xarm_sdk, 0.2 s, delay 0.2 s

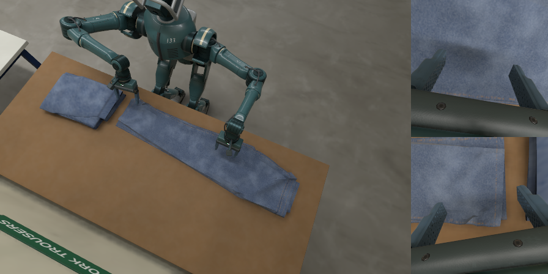R 449 -49 133, 38 5 -92, 14 -99 0, 97. L 493 526 110, 27 0 -96, -1 -100 0, 87. Base. Camera 796 548 1181, -29 -13 -95, -41 91 0
right.set_servo_cartesian([448.5, -49.4, 132.7, 179.9, -22.8, 8.0])
right.set_gripper_position(753)
left.set_servo_cartesian([492.9, 525.6, 110.2, 179.9, -15.4, -0.4])
left.set_gripper_position(675)
base.move(0.0, 0.0, 0.0)

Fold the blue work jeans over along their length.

right.set_servo_cartesian([442.6, -50.9, 129.0, 179.3, -19.2, 25.7])
right.set_gripper_position(644)
left.set_servo_cartesian([503.6, 474.5, 111.9, 179.9, -13.6, -0.4])
left.set_gripper_position(645)
base.move(0.0, -0.1, 0.0)
